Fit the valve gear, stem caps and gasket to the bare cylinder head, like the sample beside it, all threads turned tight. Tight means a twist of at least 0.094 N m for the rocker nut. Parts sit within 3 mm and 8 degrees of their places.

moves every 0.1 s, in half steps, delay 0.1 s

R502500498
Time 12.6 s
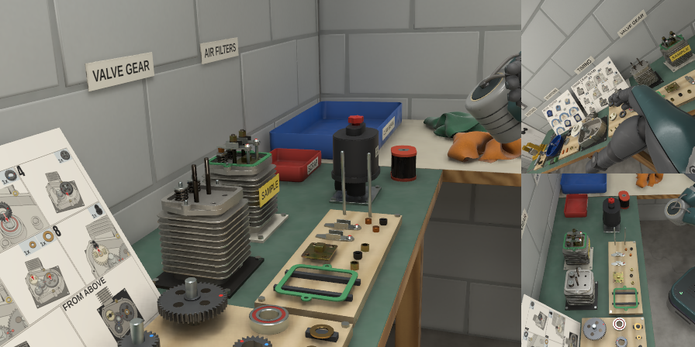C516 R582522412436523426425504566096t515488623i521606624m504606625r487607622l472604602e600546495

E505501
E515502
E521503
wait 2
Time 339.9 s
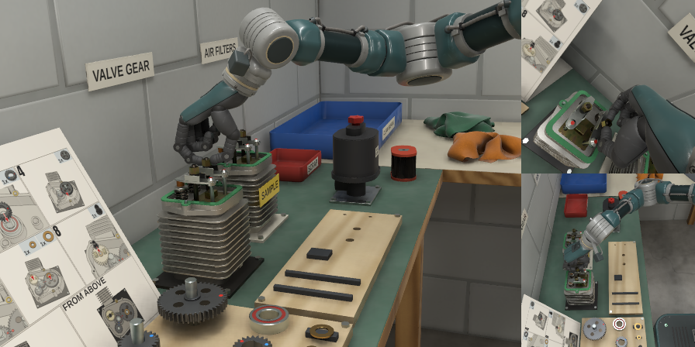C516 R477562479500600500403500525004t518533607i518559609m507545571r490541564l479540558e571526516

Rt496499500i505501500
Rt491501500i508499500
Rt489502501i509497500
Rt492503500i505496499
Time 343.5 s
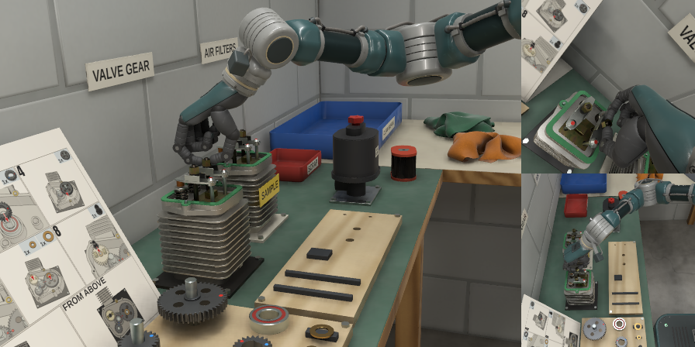C516 R476562479500600500403500525002t517535607i520558609m507545571r490541564l479540558e571526516

Rt501498499i499502499
Rt501497499i499504499
Rt499498499i502503499
Rt495499500i506501500
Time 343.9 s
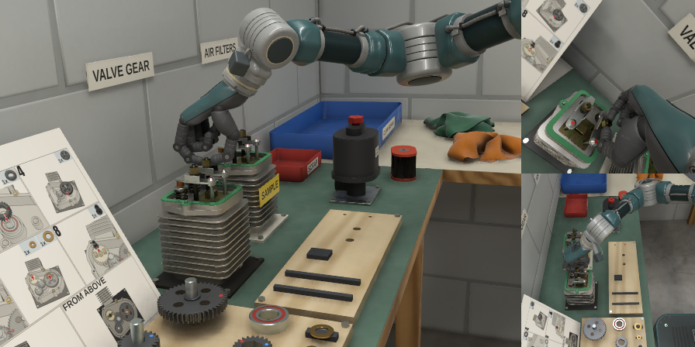C516 R477562479500600500403500525005t518533606i518560608m507545571r490541564l479540558e571526516

Rt490501500i509498500
Rt489502500i508496500
Rt493503500i504496500
Rt500505500i500495499
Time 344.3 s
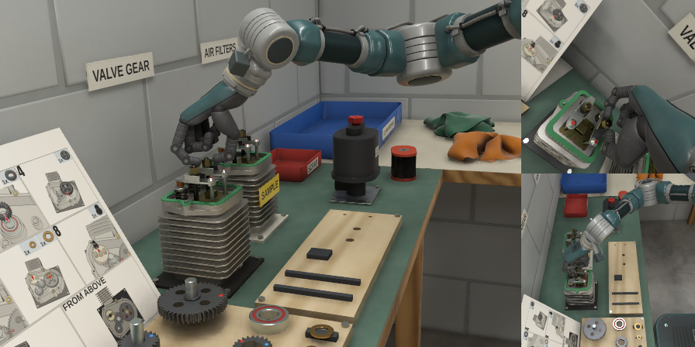C516 R477562479500600500403500525005t509533606i527560608m507545571r490541564l479540558e571526516

Rt504507499i496493498
Rt506507499i496493498
Rt504504499
Rt505503499
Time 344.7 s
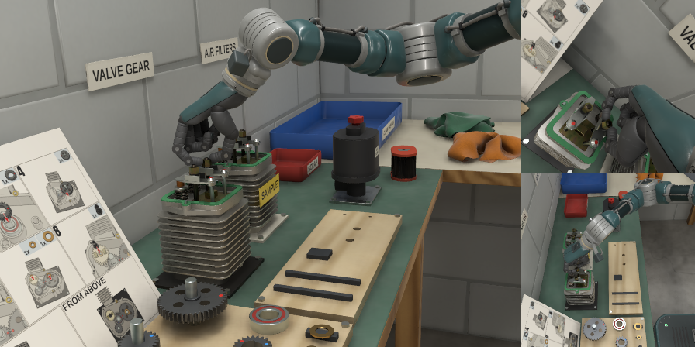C516 R476562479500600500403500525000t509537606i527556608m507545571r490541564l479540558e571526516

Ri496495497
Rt506502498i495496497
Rt506503498i495496497
Rt506503497i495495496
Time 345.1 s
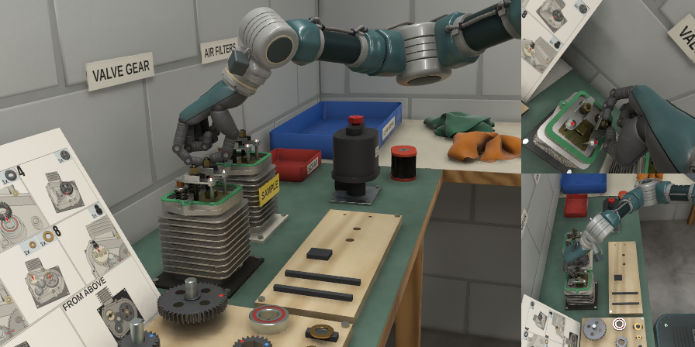C516 R476562479500600500403500525000t512536607i525557609m507545571r490541564l479540558e571526516

Rt506504498
Ri498494497
hold
Rt501503498i500496498
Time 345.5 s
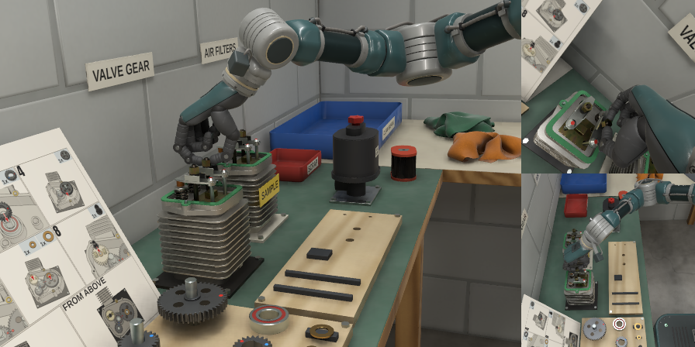C516 R476562479500600500403500525002t517534607i519558608m507545571r490541564l479540558e571526516

Rt501500499i499501499
Rt501497499i499504499
hold
Ri500502500
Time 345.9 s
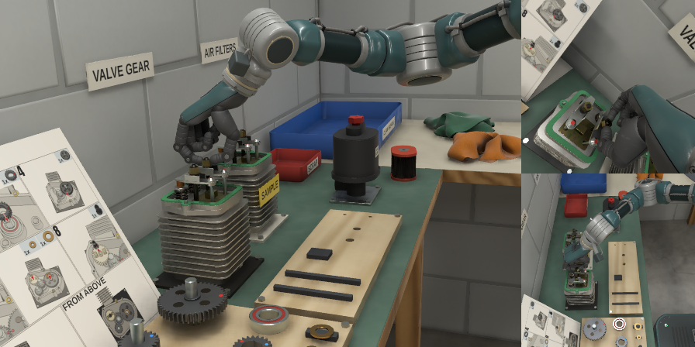C516 R477562479500600500403500525004t518533606i518560608m507545571r490541564l479540558e571526516

Rt500499500i501501500
Rt499500500
Rt500501500i499500500
Rt500499500i499501500m500499501r500500501l500499501
Rt499498501m499499503
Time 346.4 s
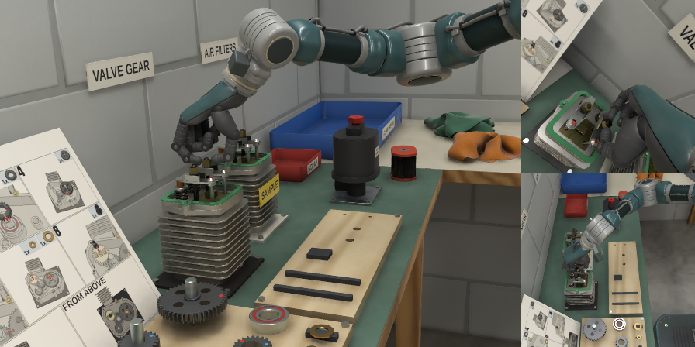C516 R477562479500600500403500525007t518532606i518562608m507545571r490541564l479540558e571526516

Rm499500502l500500501
R500500497i500501500m500500502r500499501l500500501
R500502497
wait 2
R500500497
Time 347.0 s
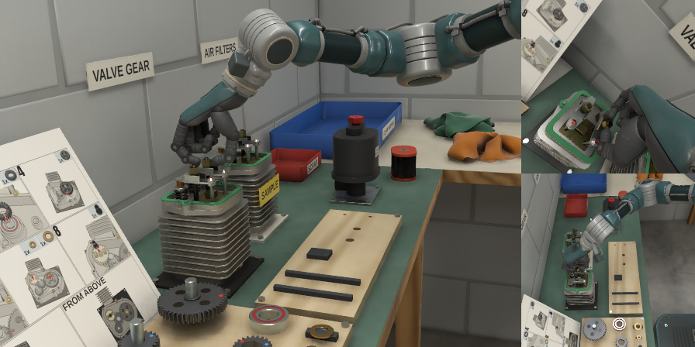C516 R476562479500600500403500525009t517530607i518564608m507544574r490540566l478539559e571526516

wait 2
Rt500505500i500495500
hold
Ri500495500
Rt500498500i501495500
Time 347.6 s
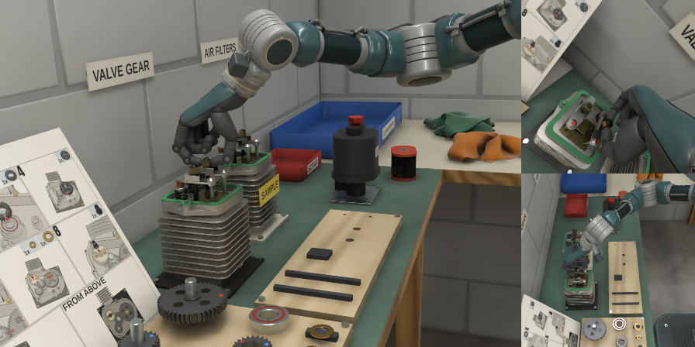C516 R476562479500600500403500525004t517533607i518560608m507544574r490540566l478539559e571526516

Ri501495500
Rt500500499i500498499
Rt500503498i500497497m500500497r500500497l501500498
hold
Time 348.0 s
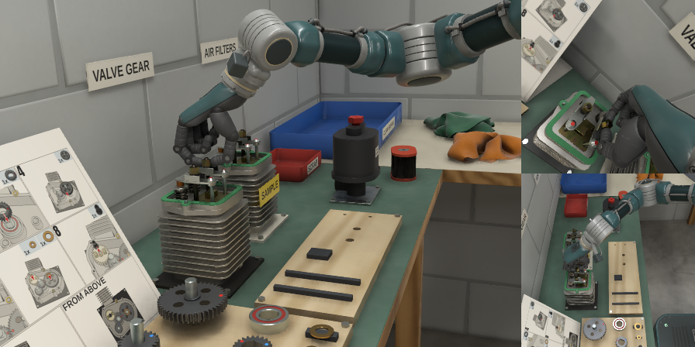C516 R476562479500600500403500525004t517532607i518557608m507544574r490540566l478539559e571526516

Rt501504498i501496498m500500497r500500497l501501497
Rm500500497r500500497
Rt500503499m500500497l500500498
Rm500500497r500500497l500500498
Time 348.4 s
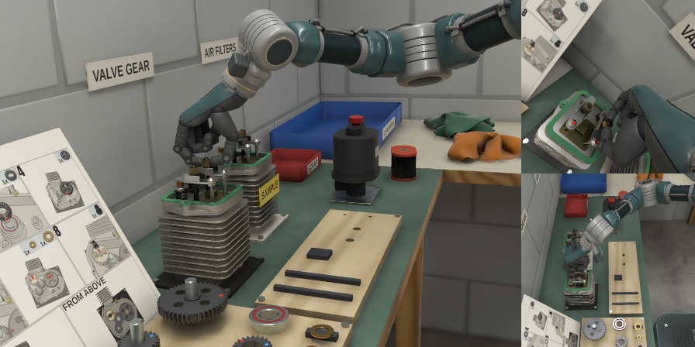C516 R476562479500600500403500525003t518533606i519558608m507544570r490540562l479540556e571526516

Rm500500497l500500498
hold
Rm500500497r500501498l500501498
hold
hold
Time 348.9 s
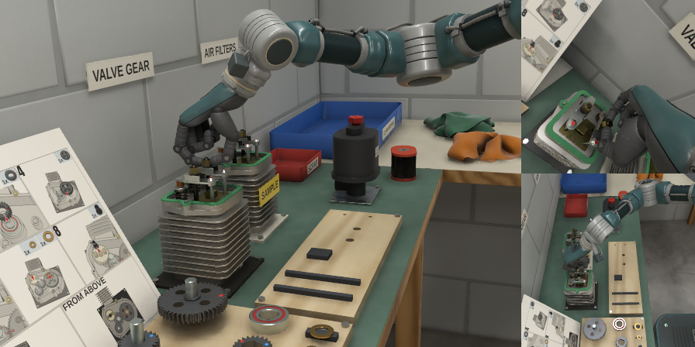C516 R476562479500600500403500525003t518533606i519558608m507544566r490540559l478540553e571526516

Rr500501499
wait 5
Ri500498499m500500501r500500501l500500501
Rt500499500i500504500m500500502r500500502l500500502
Rt499498500i501505500m500500503r500499503
Rt496498500i504503500m500500503l501499502
Rt493500500i508500500m500500503r500500502
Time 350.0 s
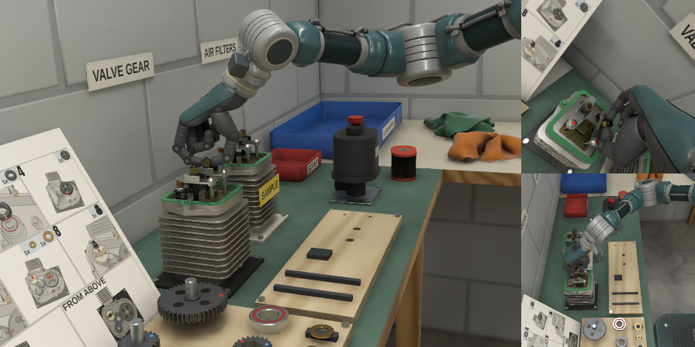C516 R476562479500600500403500525005t517532606i519561608m507544566r490541559l478541554e571526516

Rt491502500i509497500r500500502l500499502
Ri506496500m500500502
Rt497504499i501495499
Rt502506499i497493499r500500501
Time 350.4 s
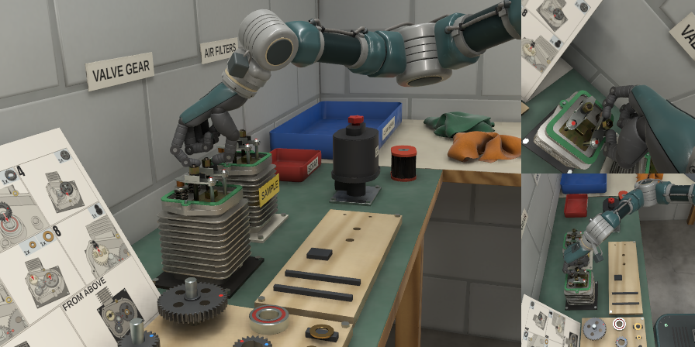C516 R476562479500600500403500525003t508533606i528559608m507544569r490541562l478540556e571526516

Rt505507499i496493498m500500501l501500501
Ri496495498r500500501
Rt505503499
hold
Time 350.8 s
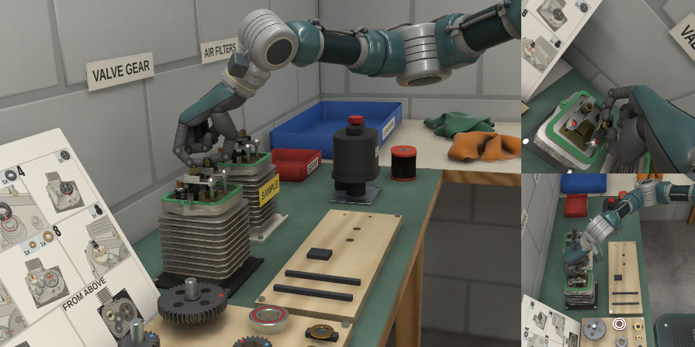C516 R476562479500600500403500525000t509537606i526555608m507544571r490541563l479540557e571526516

Rt505502498i496496497
Rt506503498
Rt507503498i496496497m500500501
Ri496496497r500500501
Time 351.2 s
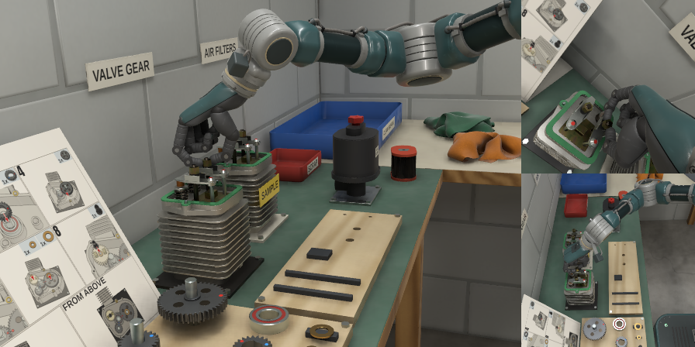C516 R476562479500600500403500525000t511536606i524556609m507544571r490541563l479540557e571526516

Rt506504498
Rt505504498i498495498
Rt503499500i499501500
Rt502498500i499504500
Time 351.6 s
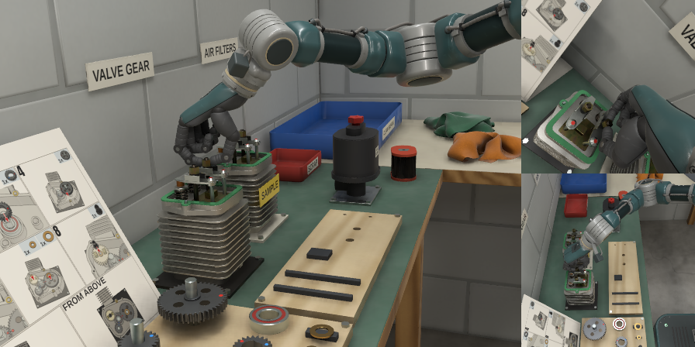C516 R476562479500600500403500525001t517534606i518558608m507544572r490541564l479540557e571526516

Rt501497500i499505500
Rt498498500i502503500
Rt493499500i506500500
Rt490501500i510497500
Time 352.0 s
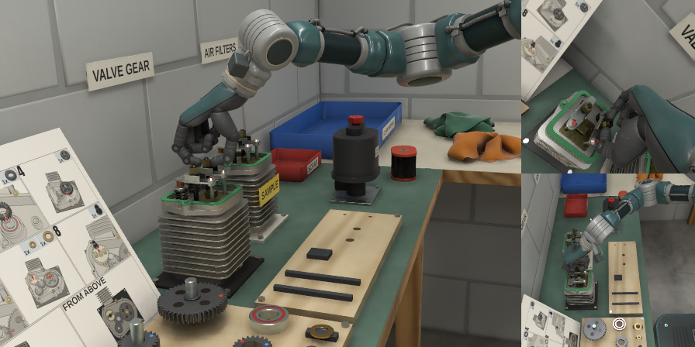C516 R476562479500600500403500525007t518531606i518562609m507544572r490541564l479540557e571526516

Rt490502500i508496500
Rt495504500i504495499
Rt500505499i499493498
Rt505507499i496491497
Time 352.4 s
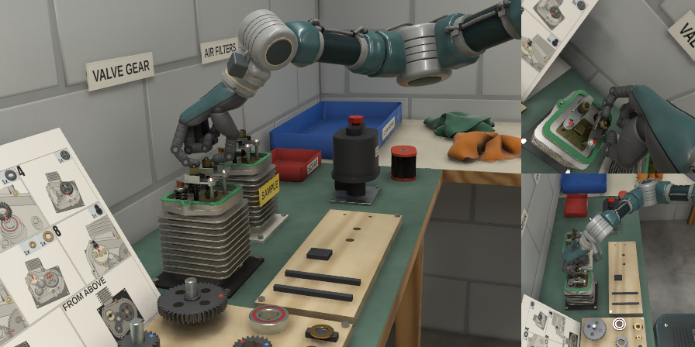C516 R476563480500600500403500525004t507533606i528560609m507544572r490541564l479540557e571526516

Rt506506499i496494498l500500501
Rt505504499
Rt505503499i497496498
Ri497496497
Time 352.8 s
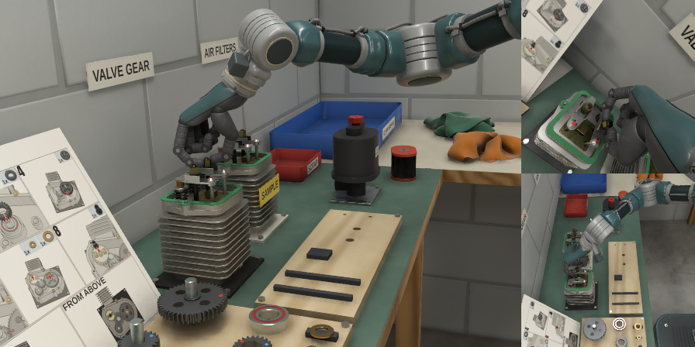C516 R476562479500600500403500525000t509537606i526555608m507544572r490541564l479540558e571526516

Rt505503498i496496497
Rt505503498
Rt506503498
Ri497496497
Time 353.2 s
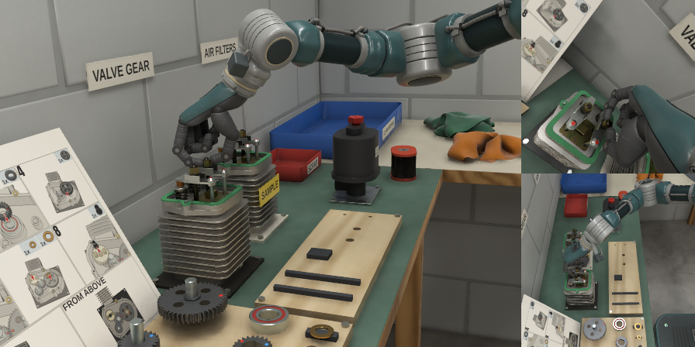C516 R476562479500600500403500525000t511536606i524556609m507544572r490541564l479540558e571526516

Rt505504498
Rt502499500i498500499
Rt501498500i500502500
Rt501497500i501504500
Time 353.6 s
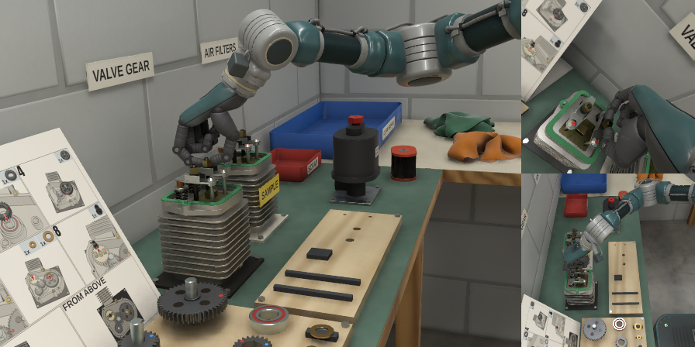C516 R476562479500600500403500525001t514535606i521558608m507544572r490541564l479540558e571526516

Rt500498500i502503500
Rt497499500i504501500
Rt494501500i506499500
Rt493502500i506497500
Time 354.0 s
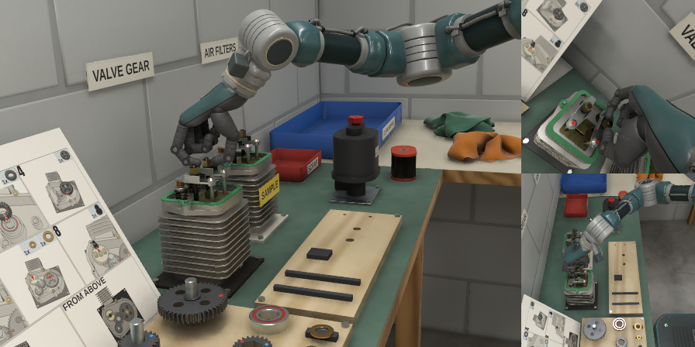C516 R476562479500600500403500525006t514532606i523561608m507544572r490541564l479540558e571526516

Rt495502500
Rt499504500i499495499
Rt503506499i496494498
Rt505507499i495493498
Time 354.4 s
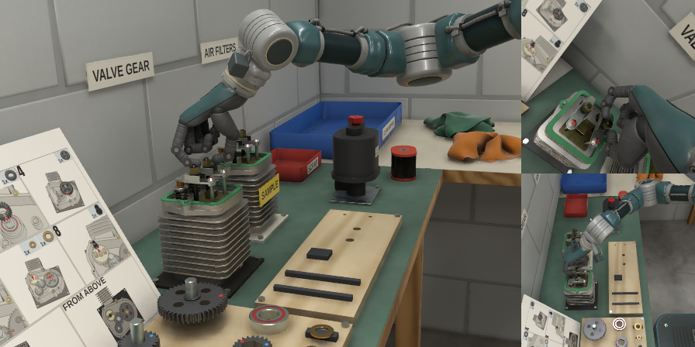C516 R476562479500600500403500525002t507534606i528558608m507544572r490541564l479540558e571526516

Rt505504499
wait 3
Rt505504498
Ri497496497
hold
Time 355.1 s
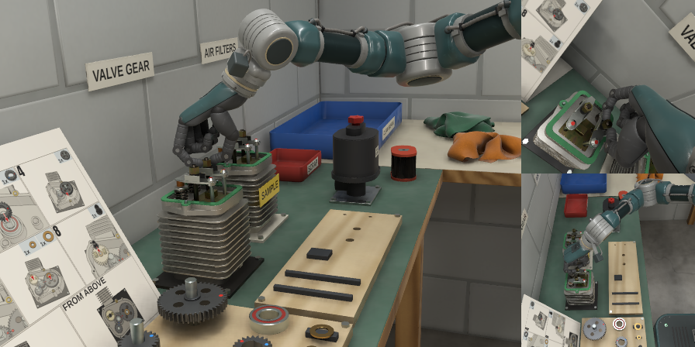C516 R476562479500600500403500525000t510536607i526556609m507544572r490541564l479540558e571526516

Rt505504498
hold
Rt501499499i501500499
Rt499498499i502503499
Rt499497499i503503499
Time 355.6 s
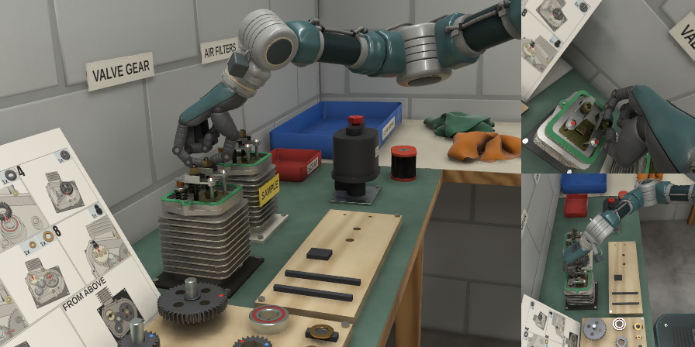C516 R476562479500600500403500525000t511535607i524557608m507544572r490541564l479540558e571526516

Rt498498500
Rt497499500i502500500
Ri502499500
Rt497501500
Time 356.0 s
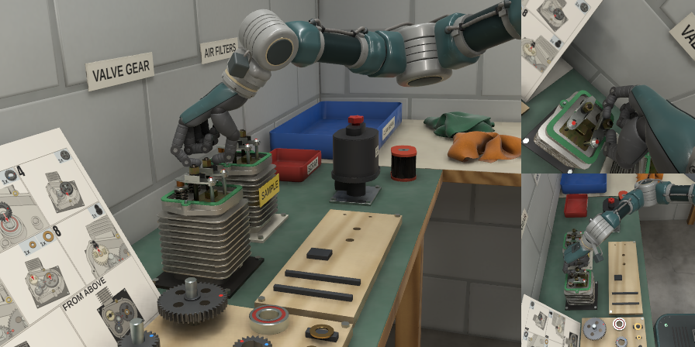C516 R476562479500600500403500525004t509533606i527559608m507544572r490541564l479540558e571526516

Rt500502500i500497500
Rt503505499i497495499
Rt505507499i495493499
Rt506505499
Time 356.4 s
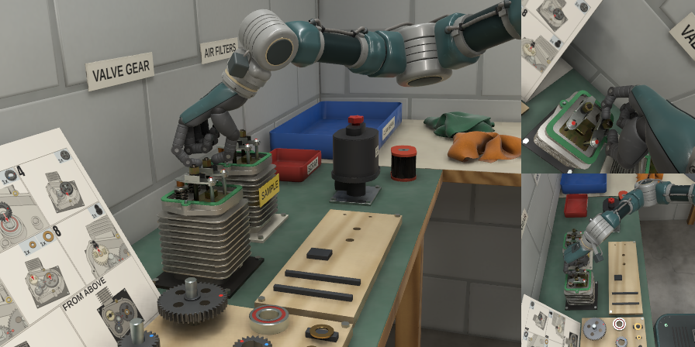C516 R476562479500600500403500525000t508535606i528556608m507544572r490541564l479540558e571526516

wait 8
Rt502504498i498495497
Rt500502499i500498498
Rt497498500i502502499
Rt497497500i503503500
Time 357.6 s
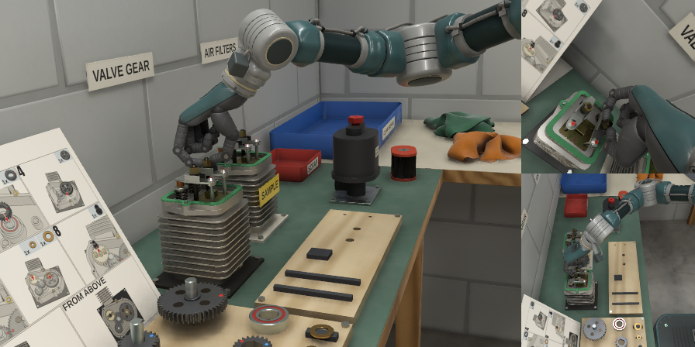C516 R476562479500600500403500525000t510536606i526556609m507544572r490541564l479540558e571526516

Rt499497500i500504500
Rt504497500i496504500
Rt508497500i493504500
Rt509498500i493503500
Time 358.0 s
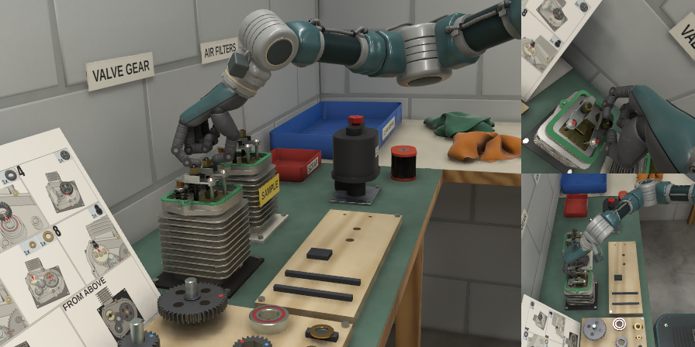C516 R476562479500600500403500525003t509533606i526560608m507544572r490541564l479540558e571526516

Rt499500500i501500500
Rt500499500i499501500m500500502r500500501l500500501
Rt502498500i498502500m499500503r500500502
Rt504498500i496502500
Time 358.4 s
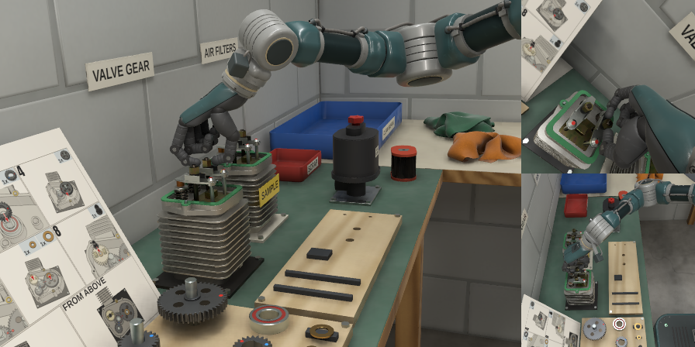C516 R476562479500600500403500525006t514532606i523562608m507544572r490541564l479540558e571526516

R500498497502488499500i498502500m500500501l500499501
R500498497502474499500i498501499
R500498497500460500500t500499500
R500498497500454500500i499500500
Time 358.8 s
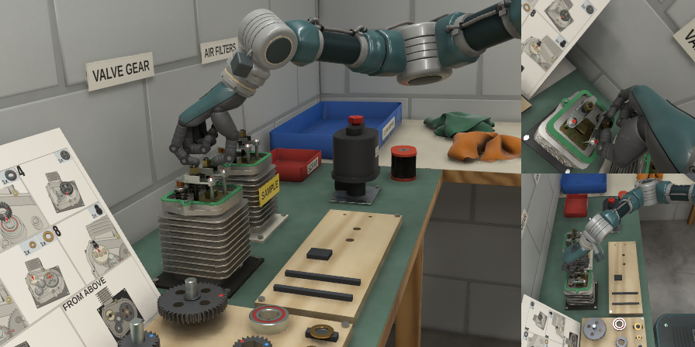C516 R476562479500600501401500516009t517530606i519564608m506544574r490541566l478539560e571526516

R500498497501456502500
R499498496501462502500
R499498496498476501500
hold
